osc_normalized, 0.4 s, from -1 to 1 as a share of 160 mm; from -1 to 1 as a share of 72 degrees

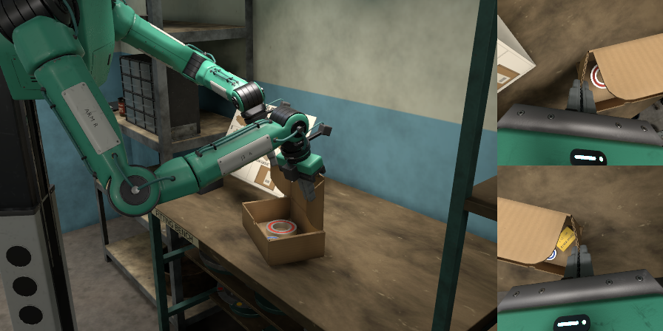R 650 -189 193, 29 19 -94, 59 -81 2, 2. L 594 67 192, 36 -6 -93, -18 -98 -1, 2. Base. Camera 429 -1245 669, 6 94 -35, 100 -7 -1

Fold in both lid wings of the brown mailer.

[-0.088, 0.107, -0.016, 0.023, -0.038, -0.304, 1.00, -0.027, -0.124, -0.016, -0.003, -0.040, 0.277, 1.00, 0.000, 0.000, 0.000]
